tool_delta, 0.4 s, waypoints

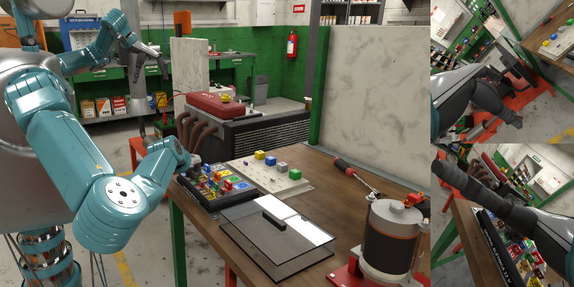R -73 453 844, 11 97 22, 42 -24 88, 24, tips 122 2 32, 20 42 64, 5 40 64. L -240 192 1179, 0 100 0, -87 0 -49, 96, tips 15 12 123, 21 -106 124, 4 -106 125. Base. Camera 480, -1 36 93, 100 2 0

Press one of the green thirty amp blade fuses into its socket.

R500495510501500500499t500498500i500500500m501501501 L500500500 B500500500
